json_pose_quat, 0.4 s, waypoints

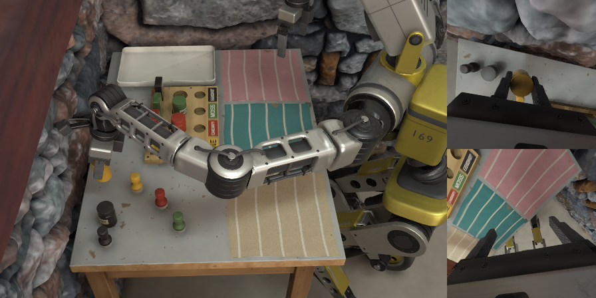R 345 -61 197, 0 0 -100, 0 -100 0, 110. L 543 512 111, 21 15 -97, 56 -83 0, 38. Base. Camera -120 994 1004, 37 -57 -74, -84 -54 0
{"right": {"position": [0.345, -0.061, 0.197], "rotation": [0.001, -1.000, 0.001, 0.000], "gripper": 0.110}, "left": {"position": [0.543, 0.512, 0.111], "rotation": [0.039, -0.948, -0.291, -0.125], "gripper": 0.038}, "base": [0.000, 0.000, 0.000]}

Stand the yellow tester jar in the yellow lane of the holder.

{"left": {"position": [0.524, 0.450, 0.128], "rotation": [0.040, -0.948, -0.290, -0.123], "gripper": 0.026}}
